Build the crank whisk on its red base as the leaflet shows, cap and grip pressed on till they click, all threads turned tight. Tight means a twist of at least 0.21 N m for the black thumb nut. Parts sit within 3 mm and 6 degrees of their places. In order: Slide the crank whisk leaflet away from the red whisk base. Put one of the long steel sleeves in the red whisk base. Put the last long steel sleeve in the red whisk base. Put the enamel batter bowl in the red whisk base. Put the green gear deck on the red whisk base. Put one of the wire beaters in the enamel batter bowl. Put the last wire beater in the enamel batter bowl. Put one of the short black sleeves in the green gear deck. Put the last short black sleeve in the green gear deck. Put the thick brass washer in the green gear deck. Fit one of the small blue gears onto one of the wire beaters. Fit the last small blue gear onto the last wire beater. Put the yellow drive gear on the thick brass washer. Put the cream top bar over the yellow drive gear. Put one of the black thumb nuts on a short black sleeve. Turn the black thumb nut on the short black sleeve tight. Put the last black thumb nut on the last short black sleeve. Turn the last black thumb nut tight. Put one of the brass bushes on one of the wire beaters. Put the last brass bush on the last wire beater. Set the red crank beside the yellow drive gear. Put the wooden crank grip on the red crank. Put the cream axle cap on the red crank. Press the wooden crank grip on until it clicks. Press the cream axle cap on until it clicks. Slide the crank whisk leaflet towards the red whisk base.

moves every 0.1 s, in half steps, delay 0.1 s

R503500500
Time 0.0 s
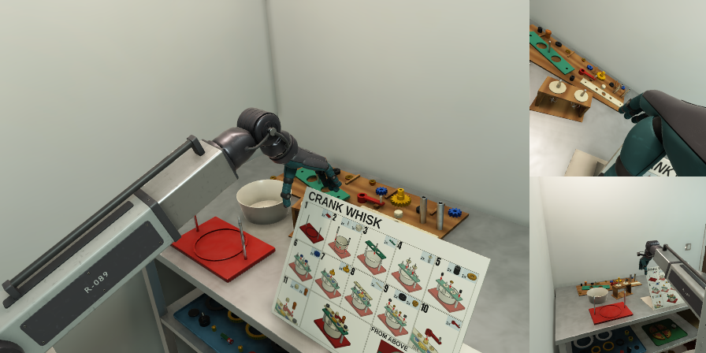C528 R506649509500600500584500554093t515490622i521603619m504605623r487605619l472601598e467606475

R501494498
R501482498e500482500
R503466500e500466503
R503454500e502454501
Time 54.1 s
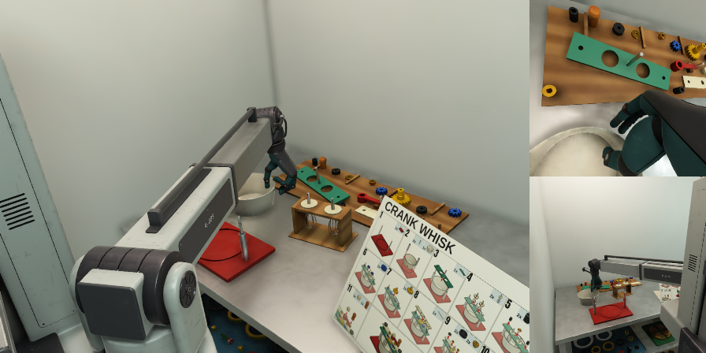C528 R482696603450587498587550504030t515525622i524570623m506570622r491531579l481532571e478636574

Rt500502500m500499500
Rt500505500i500496500m500496500
hold
Rt500504500m500496500
Rt500504500i500496500m500496500
Rt500504500i500496500m500496500
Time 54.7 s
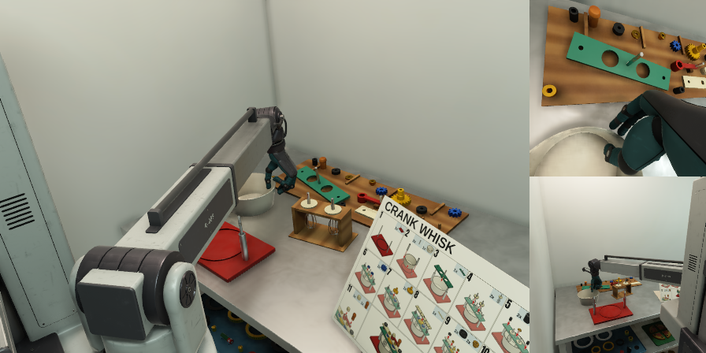C528 R482696603450587498587550504021t515530622i524566623m506566622r491531579l481532571e478636574

Rt500504500i500496500m500496500
Rt500504500i500496499m500496500
Rt500504500i500496499m500496500
Rt499504500m500496500
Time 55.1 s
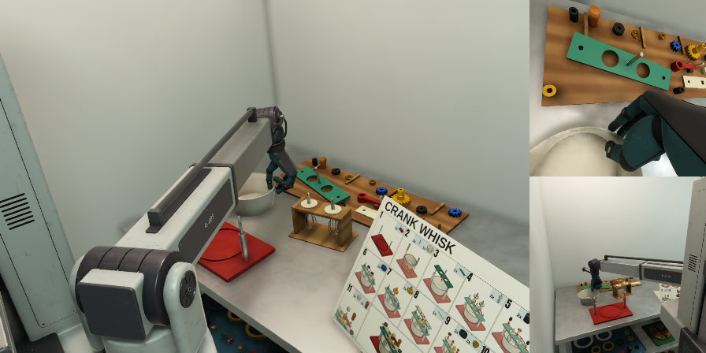C528 R482696603450587498587550504011t516535622i524561622m506561622r491531579l481532571e478636574

Rt499504500i500499500m500496500
Rt500504500m500496500
Rt500504500m500496500
Rt500505500m500496500
Rt500499500i500499500m501500500
Rm500501500
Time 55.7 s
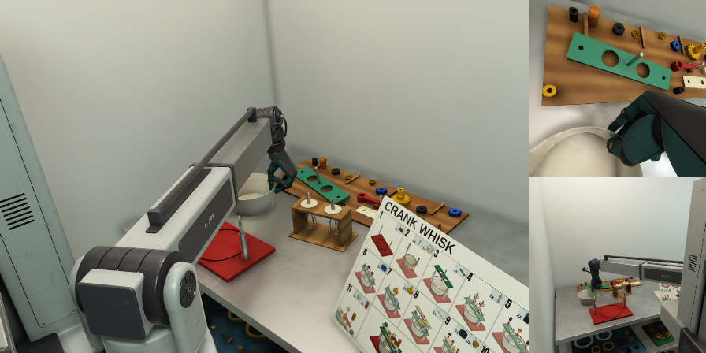C528 R482696603450587498587550504002t515540623i524559622m506555623r491531579l481532571e478636574

hold
Ri500496499
Ri500495499
Ri500495499
Rt500502499i500499500
Rt501513495i498495498m500494497r500499497l501500498
Rt502520491i497492497m499491495r500499496l502499496
Rt502515494i498493498m500493497
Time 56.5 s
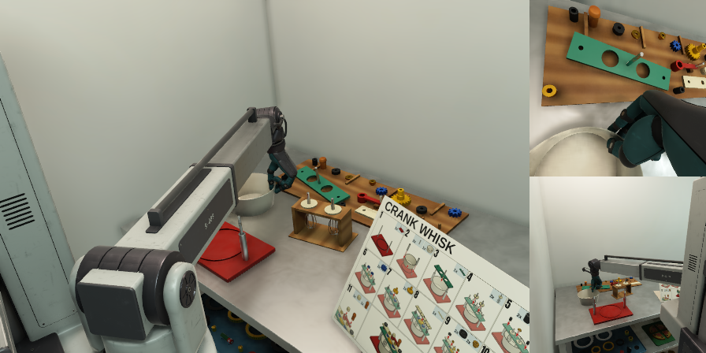C528 R482696603450587498587550504000t515540621i524555621m506555622r491531578l482532570e478636574

Rt502516493i498492497m499492496r500499496l502500496
Rt503519491i498490496m500491496r500499496l502500496
Rt503521490i498489496m499490495r500499496
Rr500499496l501499496
Rt503522489m499490495r500499496l500499496
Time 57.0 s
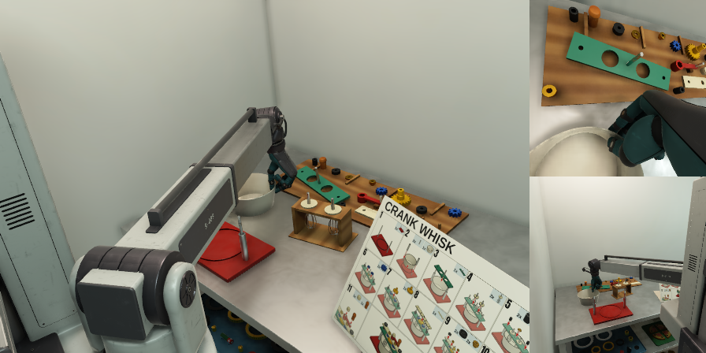C528 R482696603450587498587550504000t515541621i524554621m506554622r492530573l484531563e478636574

R501496498i497489496r500499496
R501478498t503523488m500489494r500499496l500500497
R503454497500496500500i497488495r500499496
R502430494502494501500t504524487r500500496l501501498
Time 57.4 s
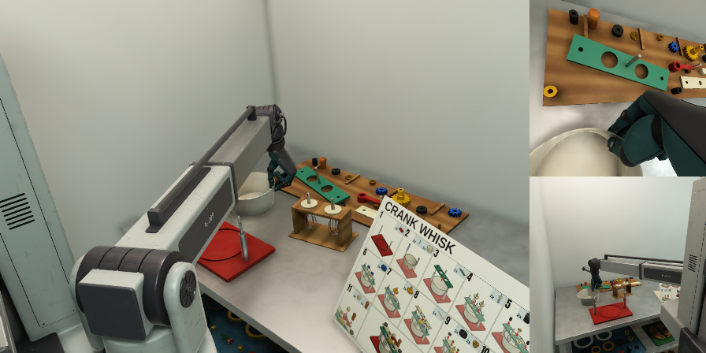C528 R482693602451587497587550504000t515541622i523553621m507554622r492528568l483530559e478635574

R502410488500492503500t504526486m497489494r500500496
R503406468499486504500t504529484i497488495m496487493
R501412449499482504500t504530483i497487495m497486493r500500497
R499418432498480506500m498487493
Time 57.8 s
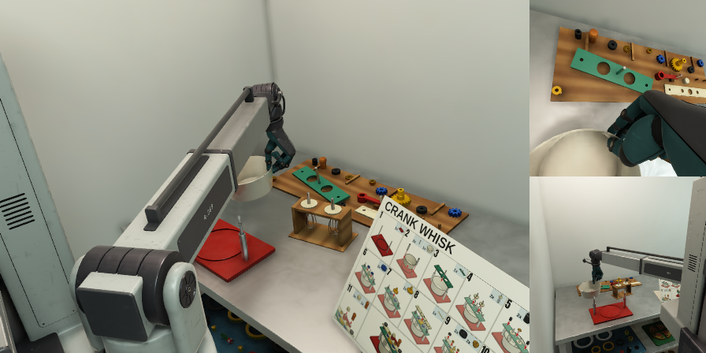C528 R482675598450586494586550512000t515541622i523553621m508553622r492528565l484531557e478620571

R497424422498478506500
R486430419499476507500
R475438417499474507500
R464446418496476507500
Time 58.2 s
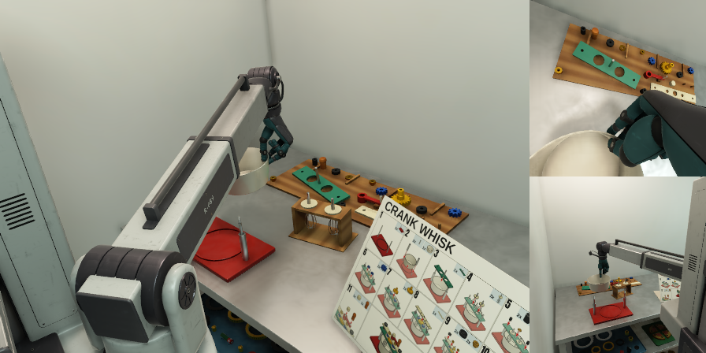C528 R480660581449585485581553525000t514541622i524552620m503552621r492528565l484531557e478606556

R452456419495476506500
R437468425495476506500
R429482432496476507500
R439502448498480506500
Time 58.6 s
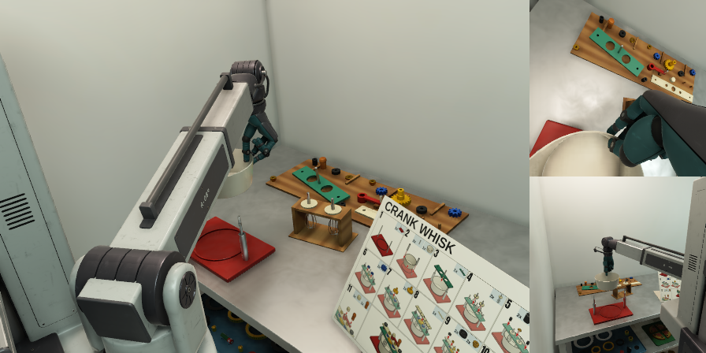C528 R468651564450583474573556538000t513541622i524552620m503552621r492528565l484531557e471599540

R457516464496486505500
R480524483497492503500
R495526496
R503516500
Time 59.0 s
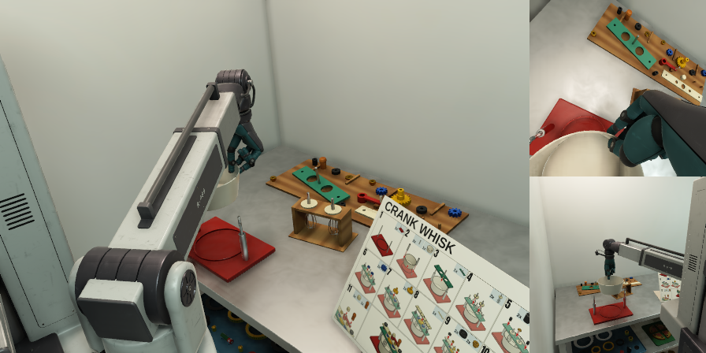C528 R460655557451581469569558544000t513541622i524551620m503553621r492528565l484531557e463601533

R503504500
hold
R503498500499500502500
R504502501
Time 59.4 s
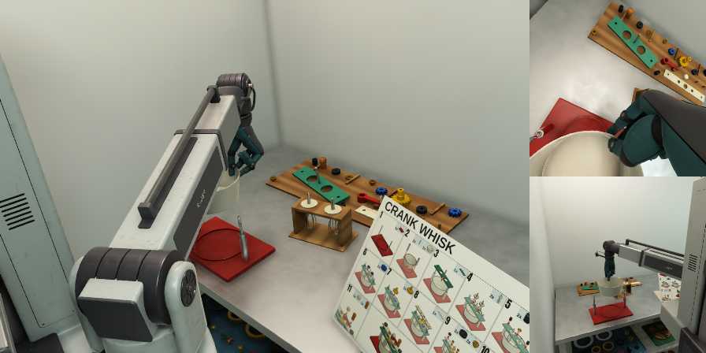C528 R460656557451581469568558544000t513541622i524551620m503553621r492528565l484531557e463603533

R502516507500500503500
R503534513
R502558510500500503500
R503576503
